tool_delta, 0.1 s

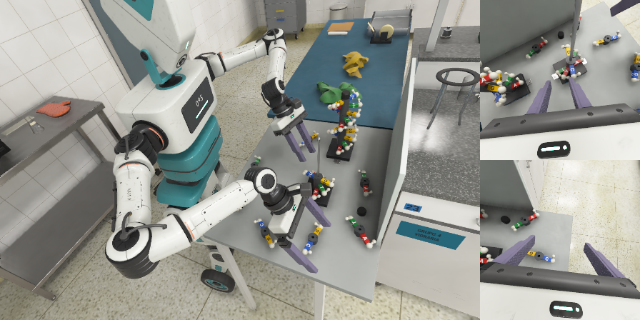R 81 668 338, 48 85 -24, -45 0 -89, 128. L 112 654 674, 34 87 -35, -72 0 -69, 46. Base. Camera 780, -14 68 72, 98 20 0

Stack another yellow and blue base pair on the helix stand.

R500500500500500500500 L469463499498497503540 B500500500
